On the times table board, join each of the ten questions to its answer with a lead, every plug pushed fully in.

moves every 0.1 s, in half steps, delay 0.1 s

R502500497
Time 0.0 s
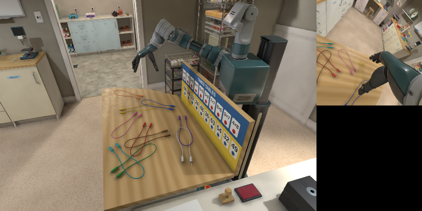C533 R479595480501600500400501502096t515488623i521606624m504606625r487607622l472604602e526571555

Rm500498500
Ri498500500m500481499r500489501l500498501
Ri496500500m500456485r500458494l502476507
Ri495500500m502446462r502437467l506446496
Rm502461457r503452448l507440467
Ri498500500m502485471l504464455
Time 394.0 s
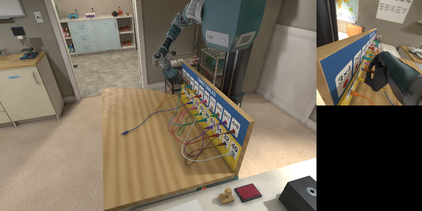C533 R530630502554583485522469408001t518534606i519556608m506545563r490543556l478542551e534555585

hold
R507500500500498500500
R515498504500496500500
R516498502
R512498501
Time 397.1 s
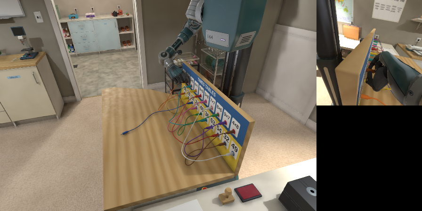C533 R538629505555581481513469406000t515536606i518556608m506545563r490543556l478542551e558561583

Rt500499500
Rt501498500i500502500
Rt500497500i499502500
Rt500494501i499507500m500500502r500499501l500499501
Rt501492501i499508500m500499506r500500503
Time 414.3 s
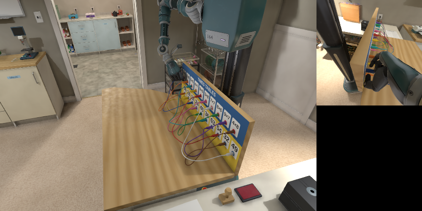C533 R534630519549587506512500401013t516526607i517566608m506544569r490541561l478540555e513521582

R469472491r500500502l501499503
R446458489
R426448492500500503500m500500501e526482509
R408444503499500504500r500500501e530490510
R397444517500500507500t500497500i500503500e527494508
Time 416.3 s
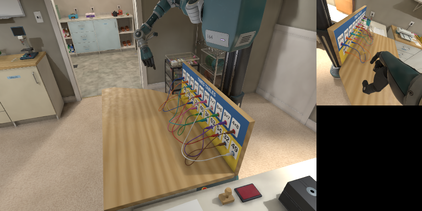C533 R489615541533594504511500401040t515509615i515584616m506543574r490541566l479539559e522516585

hold
hold
hold
hold
hold
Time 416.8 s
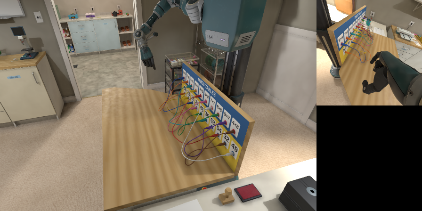C533 R489615541533594504511500401040t515509615i515584616m506543574r490541566l479539559e522516585

hold
hold
hold
hold
hold
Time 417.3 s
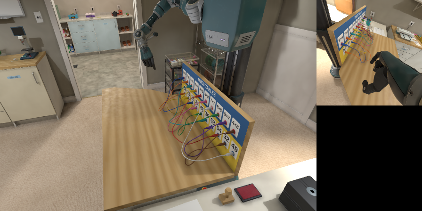C533 R489615541533594504511500401040t515509615i515584616m506543574r490541566l479539559e522516585

done
